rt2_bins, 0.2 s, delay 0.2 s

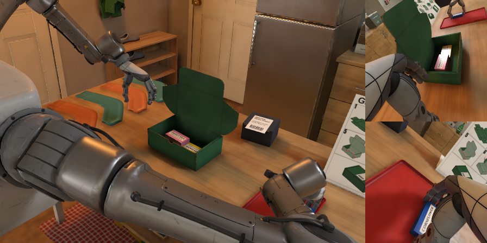R 631 -470 22, 1 0 -100, 100 0 1, 72, tips 11 5 134, 25 94 135, 6 94 135, -11 92 131. L 639 207 145, -14 -10 -98, -58 82 0, 75, tips 11 -5 134, 25 -96 136, 6 -97 135, -12 -98 132. Base. Camera -106 -634 700, 67 55 -50, 65 -76 3

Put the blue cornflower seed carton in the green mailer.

0 128 128 128 128 128 128 124 128 135 127 128 125 128 128 125 127 128 128 128 128 128 128 128 128 128 70 128 128 128 128 128 128 128 128 128 128 128 128 128 128 128
